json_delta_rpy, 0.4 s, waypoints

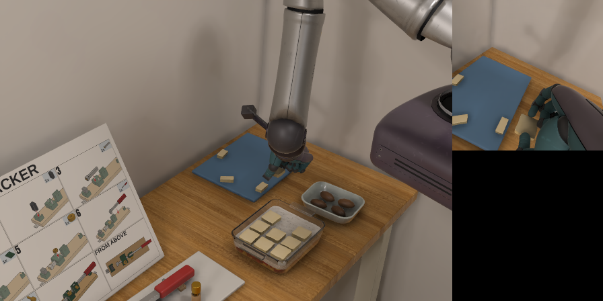R 441 76 81, 32 8 -94, 24 -97 0, 15, tips 17 25 106, 17 67 108, 6 44 68, -10 41 61, -21 40 55. Camera -405 953 935, 63 -54 -55, -64 -77 3

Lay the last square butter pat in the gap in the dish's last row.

{"arm": {"position": {"x": -92.8, "y": 60.9, "z": -3.8}, "rotation": {"roll": 0.1, "pitch": 0.9, "yaw": -1.8}, "grip": 0.13, "thumb": {"thumb_x": -0.2, "thumb_y": 0.3, "thumb_z": -0.5}, "index": {"index_x": 0.0, "index_y": -2.9, "index_z": -1.0}, "middle": {"middle_x": 0.0, "middle_y": 0.0, "middle_z": 0.2}, "ring": {"ring_x": -0.1, "ring_y": 0.2, "ring_z": -0.2}, "little": {"little_x": 0.4, "little_y": 0.0, "little_z": 0.0}}}
